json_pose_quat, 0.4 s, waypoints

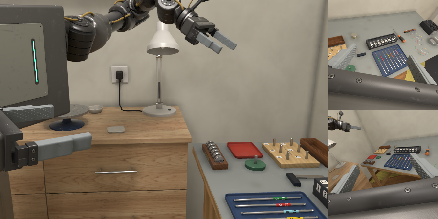R 420 -109 354, 31 95 -7, 94 -31 -11, 110. L 420 490 416, 87 3 -50, 4 -100 1, 110. Camera 785 -427 513, -50 82 -28, 85 52 1
{"right": {"position": [0.420, -0.109, 0.354], "rotation": [0.430, -0.613, -0.398, -0.530], "gripper": 0.110}, "left": {"position": [0.420, 0.490, 0.416], "rotation": [0.004, -0.865, -0.018, -0.502], "gripper": 0.110}}

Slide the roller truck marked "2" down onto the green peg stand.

{"right": {"position": [0.420, -0.109, 0.453]}}
